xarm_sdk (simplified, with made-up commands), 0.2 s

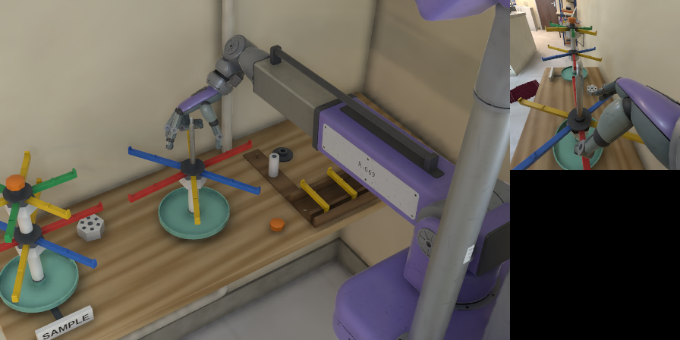R 687 159 206, -43 25 -87, 51 86 -1, 93, tips 15 -9 122, 24 102 120, 6 100 123, -9 32 78, -19 33 70. Base. Camera -457 808 1297, 61 -44 -66, -56 -83 3
arm.set_servo_cartesian([686.8, 158.8, 206.1, -179.6, -30.0, 149.4])
arm.set_gripper_position(850)
arm.move_thumb(14.6, -8.6, 122.1)
arm.move_index(23.7, 102.2, 119.6)
arm.move_middle(6.4, 100.5, 123.1)
arm.move_ring(-8.8, 31.6, 78.1)
arm.move_little(-18.6, 32.5, 70.3)
base.move(0.0, 0.0, 0.0)

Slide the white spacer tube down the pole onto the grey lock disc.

arm.set_servo_cartesian([686.3, 137.8, 206.9, -180.0, -29.1, 147.1])
arm.set_gripper_position(700)
arm.move_thumb(14.6, 2.5, 122.1)
arm.move_index(23.7, 93.2, 122.6)
arm.move_middle(6.4, 89.5, 123.1)
arm.move_ring(-8.8, 31.5, 77.8)
arm.move_little(-18.1, 32.8, 70.8)
base.move(0.0, -0.1, 0.0)
